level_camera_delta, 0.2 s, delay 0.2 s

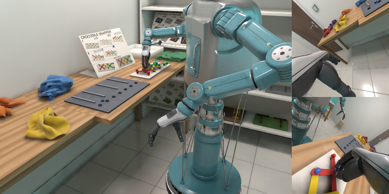R 0 511 1656, 0 100 0, -30 0 -95, 7, tips 15 36 124, 24 58 125, 6 58 125. L 77 542 801, 0 100 0, 99 0 14, 96, tips 15 12 123, 21 -106 124, 4 -106 125. Base. Camera 569, 0 41 91, 100 0 0

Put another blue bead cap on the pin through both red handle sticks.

R500506500500501500493t500508498i499497499m500496498 L500500500 B500500500
